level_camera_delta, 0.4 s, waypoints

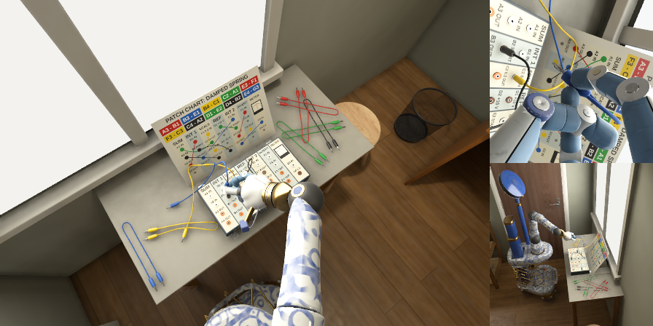R -34 766 231, -66 69 30, -33 -63 70, 16, tips 0 28 102, 10 3 145, -9 4 145. Base. Camera 995, 1 93 37, 100 -1 0

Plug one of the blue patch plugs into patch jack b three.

R518596500547478492498t500500500i482499491m517497491 B500500500
